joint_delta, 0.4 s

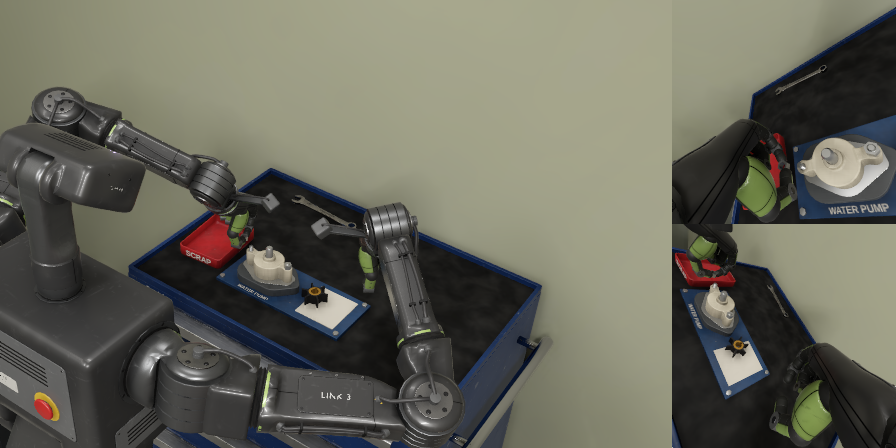R joints 78 60 -57 110 82 -78 16, 486 -233 1096, -1 0 -100, 85 52 -1, 9, tips 17 30 106, 18 64 108, 6 43 74, -10 40 66, -21 39 60. L joints 108 23 -107 105 66 -82 102, 512 62 1031, 0 0 -100, -96 -29 0, 2, tips 18 -34 106, 19 -57 108, 7 -45 62, -10 -43 56, -22 -42 51. Torso joints 445. Base. Camera -595 -804 2111, 69 41 -59, 55 -84 6

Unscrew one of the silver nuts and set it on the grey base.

R499501500499500502498501t500500500i500500500m500500500r500500500l500500500 L460572476534431633356498t500496498i501505497m500500500r500501500l501500500 B500500500
